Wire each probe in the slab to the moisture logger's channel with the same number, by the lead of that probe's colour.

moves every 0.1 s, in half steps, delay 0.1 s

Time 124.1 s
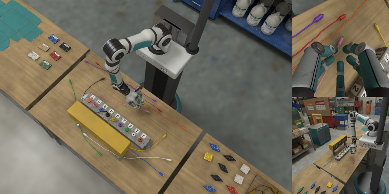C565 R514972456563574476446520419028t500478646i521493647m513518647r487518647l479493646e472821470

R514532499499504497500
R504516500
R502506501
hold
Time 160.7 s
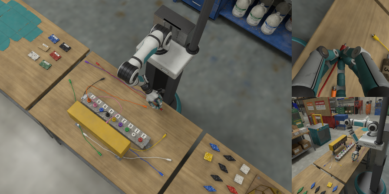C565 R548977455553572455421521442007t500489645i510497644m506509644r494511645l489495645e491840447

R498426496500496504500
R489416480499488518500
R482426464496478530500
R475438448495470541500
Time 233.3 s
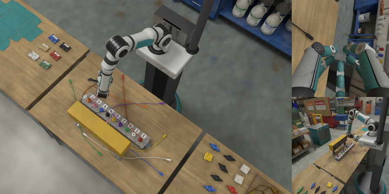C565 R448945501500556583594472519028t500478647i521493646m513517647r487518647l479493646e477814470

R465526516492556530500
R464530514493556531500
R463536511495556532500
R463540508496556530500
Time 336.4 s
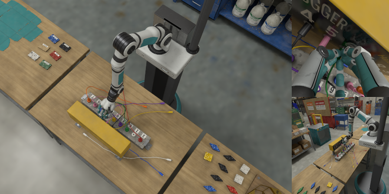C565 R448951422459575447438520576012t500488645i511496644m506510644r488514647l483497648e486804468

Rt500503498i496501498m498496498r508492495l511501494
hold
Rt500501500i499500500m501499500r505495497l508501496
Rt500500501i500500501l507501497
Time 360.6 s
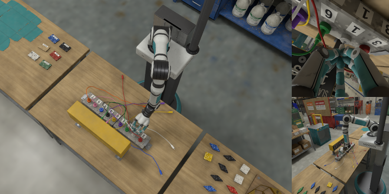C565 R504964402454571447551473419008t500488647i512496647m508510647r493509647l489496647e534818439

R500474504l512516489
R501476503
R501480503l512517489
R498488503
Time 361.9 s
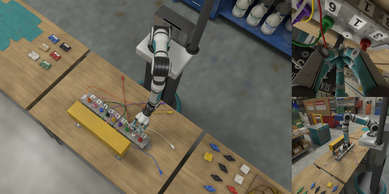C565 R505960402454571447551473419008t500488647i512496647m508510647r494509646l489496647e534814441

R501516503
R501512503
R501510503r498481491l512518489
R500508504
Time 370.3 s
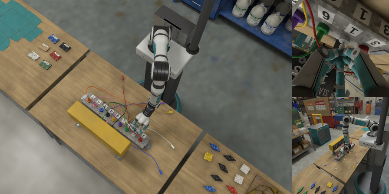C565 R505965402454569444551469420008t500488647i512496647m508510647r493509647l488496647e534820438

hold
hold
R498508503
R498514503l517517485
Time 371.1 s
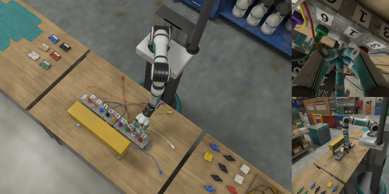C565 R505967402454568444551469420010t500488647i512496647m507510647r490510647l485498647e534822437

R500520507504500498500r499478490l523515483
R500520507r500477489
R500520507r502476488l525513482
R501518510r503475487l527513481
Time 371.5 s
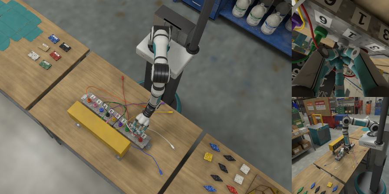C565 R505968402453568443552469420012t500488647i512496647m507510647r488512649l483500648e534823437

Rr504475487l528513480
R503516511r505474486l529512479
Rr506473485l530512479
Rr507473484l531512478
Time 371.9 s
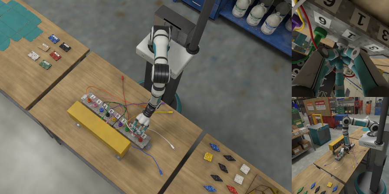C565 R506968403453568443552469420011t500488647i512496647m507510647r489512649l483499648e535824437

Rr506474484l530511478
Rr506474484l531511477
Rt500499500i501500499m501501500r505475484l529510477
R499508506t500495500i504499499m503504500r502479485l525510478
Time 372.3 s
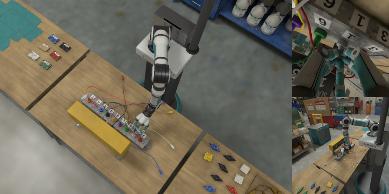C565 R506968403453568443552469420009t500488647i512496647m507510647r491510648l486497648e535824437

R499504509t500492500i507498499m505507500r499483486l520509479
R503500511t500492500i508497500m505507500r497486487l517508481
R505490515r496487488l515508483
R513474521r495488490l514508485
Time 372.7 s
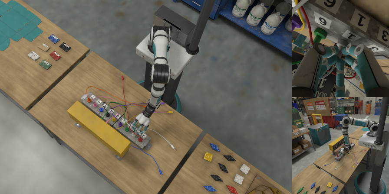C565 R506968403454569444551469420020t500480647i519494646m512516646r492511643l486495644e534823437

R520458530r495489492l512509488
R525448533r497503503l488499509
R525446536r499510507l480494516
R516464524r500510507l481493515
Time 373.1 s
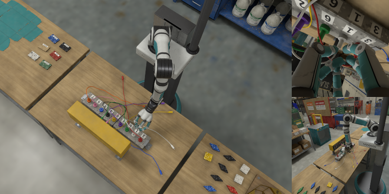C565 R510959409454570445551470420025t500478647i521493647m513518647r483507641l496499635e538815440

R506486510l488495508
Rr503505502
hold
R501494503l499500500
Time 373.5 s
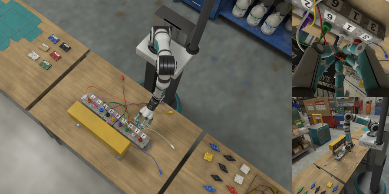C565 R512956410454570445551470420027t500478647i521493647m513518647r486516646l480493647e540811442

R509468508500504496500l499500500
R522442510500508488500
R545452503499520474500
R562482493499532458500
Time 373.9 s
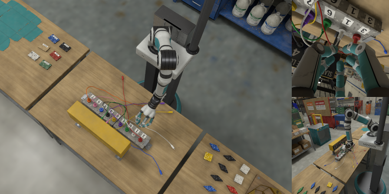C565 R515949411456572447545467417028t500478647i521493647m513518647r487517647l479493647e542804446

R566504483500538449500
R559514479499538446500
R552520482499538446500
R547518483498538448500
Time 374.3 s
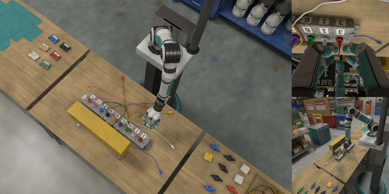C565 R529951408472585456507456410028t500478647i521493647m513518647r487517647l479493647e545797452

R539516488500534453500
R534516490499528458500
R531516490499526462500
R527514493500526465500
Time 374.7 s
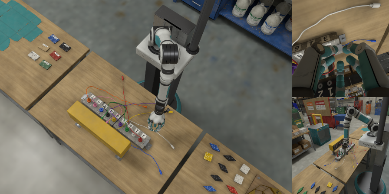C565 R538955405491591460472459413028t500478647i521493647m513518647r487517647l479493647e543797451

R527512493500524465500
R529514489498526464500
R531516490497528461500
R533518491498528460500
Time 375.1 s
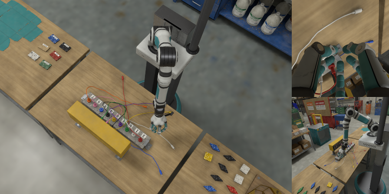C565 R545958402506591460447469421028t500478647i521493647m513518647r487517647l479493647e540800449

R537518489498530457500
R541524489500534453500
R547528488500536449500
R549534484498538448500
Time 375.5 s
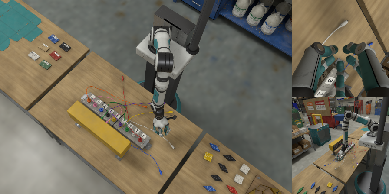C565 R553963399525586455423490437028t500478647i521493647m513518647r487517647l479493647e538807444

R550544483498540448500
R545552482498534452500
R532556484498522468500
R518550490497510485500
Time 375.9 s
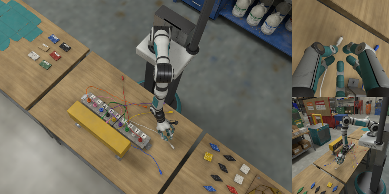C565 R564973395541574446411519458028t500478647i521493647m513518647r487517647l479493647e538822437

R509534493499504495500
R504518498
hold
hold
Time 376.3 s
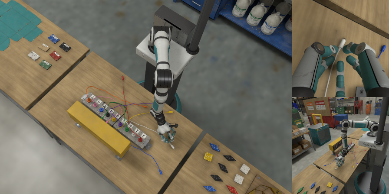C565 R566979393542572445411522461028t500478647i521493647m513518647r487517647l479493647e539832434

hold
R506504490
R514510476
R519512472
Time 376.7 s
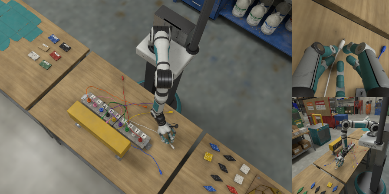C565 R567980391542572445411522461028t500478647i521493647m513518647r487517647l479493647e540833434

R518512473499500502500
R514516480
R508520491
R502516497
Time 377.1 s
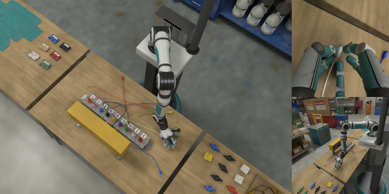C565 R570984386541572445411521461028t500478647i521493647m513518647r487517647l479493647e543837433

R500512500
R499506502
Rt500502500i498501500m499498500r501499500l502501500
R500502504t500505500i495502500m497496500r502496500l504502500
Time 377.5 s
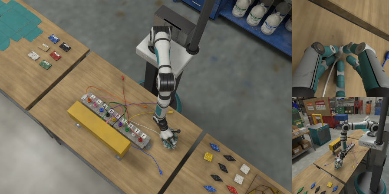C565 R570986385541572445411521461027t500478647i521493647m513518647r488517646l481493646e543840433

R499504506t500505500m497496500
R497504505t500505500i495502500m497496500r502496501l504502501
R497502505t500501500i498501499m499498499r500499500l501501500
R498502503t500503497i494502496m496495496r502496497l504503497
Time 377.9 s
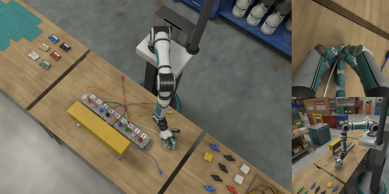C565 R570987386541572445411521461016t500484647i516495647m510514647r492513646l486494646e543841433

Rt500505496i491503494m494492494r504493494l507504494
R499502502t500507496i491503495m494492495r504492495l508504495
Rt500505498
Ri496502498m497496498
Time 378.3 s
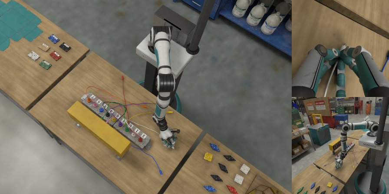C565 R570988386541572445411521461008t500488644i510497643m507509643r494511644l489494644e543841433

R501496503r502494497
R501488503
R501480503t500501500i499501500m499498499r500496499l503503499
R499474502t500503498i496501498m497496497r502494497l505504497
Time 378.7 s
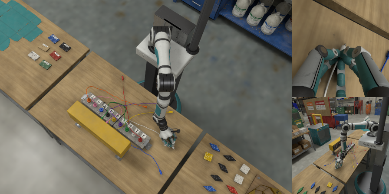C565 R570987386541572445411521461008t500488644i510497643m507509644r494511644l489494644e543841433

R498470503t500504498
R499466502i495502497m496495497r503493496l506504496
R501466503l506504496
R501470503
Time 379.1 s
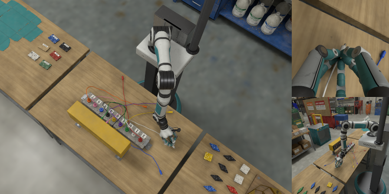C565 R570981386541572444410521461008t500488644i510496643m506509644r494511644l489494644e543835434

R501478503m497496497
R501488503
R499494502
hold
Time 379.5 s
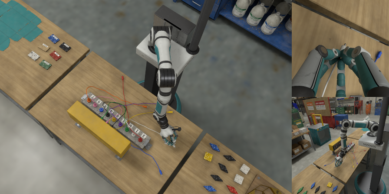C565 R570977386541572445411521461008t500488644i510496643m506508644r494511644l489494644e543831435

hold
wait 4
R498460503498502499500
R490422506496506500500
R459402511497524501500
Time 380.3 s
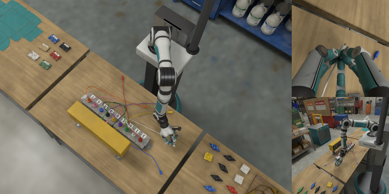C565 R569972386541572443410521461008t500488644i510496643m506508644r494511644l489494644e543828435

R426404519502542501500
R402416521503556499500
R392430522503564499500
R387442522502566501500
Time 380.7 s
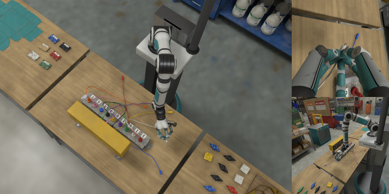C565 R552953389521572434403521492008t500488644i510496643m506509644r494511644l489494644e540809443

R389448523500566500500
R386454524497568501500
R385458523497568501500
R379464520497568501500
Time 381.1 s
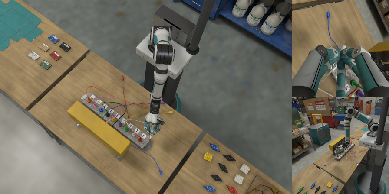C565 R528943393489572431410522538008t500488644i510496643m506509644r494511644l489494644e536798450

R379476517496566500500
R395512508497554501500
R418544498500540500500
R450558494503524499500
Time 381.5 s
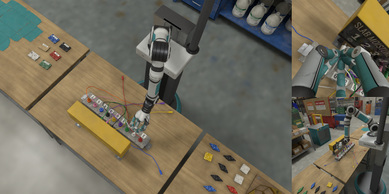C565 R504942396462571441433524571008t500488644i510496643m506509644r494511644l489494644e531795453

R477552491
R493536496502502501500
R496520500
R499508502
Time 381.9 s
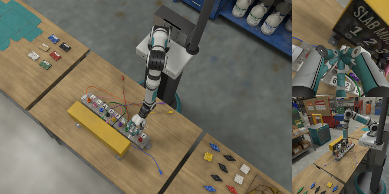C565 R499951394458572445439522576008t500488644i510496643m506509644r494511644l489494644e528805446

hold
hold
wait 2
R492498493
R488498486
